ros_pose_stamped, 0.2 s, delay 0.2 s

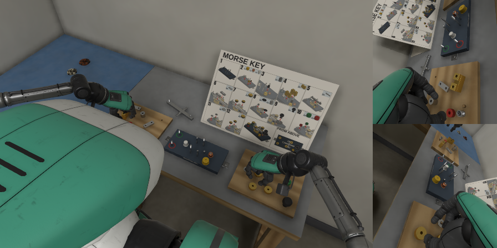R 430 -240 77, 0 0 -100, 23 97 0, 10, tips 16 29 124, 15 65 125, 6 43 74, -10 40 66, -21 39 59. L 447 272 104, 18 13 -97, -60 80 0, 13, tips 15 -27 124, 15 -67 126, 7 -43 74, -10 -40 66, -22 -39 59. Base. Camera -45 -220 849, 58 28 -77, 44 -90 1
right_pose: {position: {x: 0.4303, y: -0.2396, z: 0.0773}, orientation: {x: 0.117, y: 0.993, z: -0.001, w: 0.001}}
right_gripper: {position: 0.0105}
right_thumb: {thumb_x: 0.0156, thumb_y: 0.0288, thumb_z: 0.1238}
right_index: {index_x: 0.0155, index_y: 0.0654, index_z: 0.1253}
right_middle: {middle_x: 0.0061, middle_y: 0.0432, middle_z: 0.0741}
right_ring: {ring_x: -0.0101, ring_y: 0.0403, ring_z: 0.0659}
right_little: {little_x: -0.0215, little_y: 0.0393, little_z: 0.0592}
left_pose: {position: {x: 0.4467, y: 0.2715, z: 0.1039}, orientation: {x: -0.312, y: 0.943, z: 0.034, w: 0.107}}
left_gripper: {position: 0.0131}
left_thumb: {thumb_x: 0.0154, thumb_y: -0.0270, thumb_z: 0.1241}
left_index: {index_x: 0.0148, index_y: -0.0669, index_z: 0.1256}
left_middle: {middle_x: 0.0066, middle_y: -0.0432, middle_z: 0.0741}
left_ring: {ring_x: -0.0098, ring_y: -0.0400, ring_z: 0.0661}
left_little: {little_x: -0.0216, little_y: -0.0395, little_z: 0.0594}
base: {forward: 0.0000, left: 0.0000, turn_left: 0.000}

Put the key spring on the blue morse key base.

right_pose: {position: {x: 0.4307, y: -0.2397, z: 0.0770}, orientation: {x: 0.117, y: 0.993, z: -0.001, w: 0.001}}
right_gripper: {position: 0.0106}
right_thumb: {thumb_x: 0.0154, thumb_y: 0.0286, thumb_z: 0.1239}
right_index: {index_x: 0.0154, index_y: 0.0650, index_z: 0.1249}
right_middle: {middle_x: 0.0060, middle_y: 0.0433, middle_z: 0.0743}
right_ring: {ring_x: -0.0102, ring_y: 0.0403, ring_z: 0.0651}
right_little: {little_x: -0.0212, little_y: 0.0391, little_z: 0.0587}
left_pose: {position: {x: 0.4456, y: 0.2830, z: 0.0648}, orientation: {x: -0.334, y: 0.935, z: 0.040, w: 0.116}}
left_gripper: {position: 0.0133}
left_thumb: {thumb_x: 0.0156, thumb_y: -0.0268, thumb_z: 0.1241}
left_index: {index_x: 0.0146, index_y: -0.0667, index_z: 0.1255}
left_middle: {middle_x: 0.0057, middle_y: -0.0434, middle_z: 0.0741}
left_ring: {ring_x: -0.0098, ring_y: -0.0400, ring_z: 0.0663}
left_little: {little_x: -0.0215, little_y: -0.0395, little_z: 0.0595}
base: {forward: 0.0001, left: 0.0002, turn_left: 0.000}
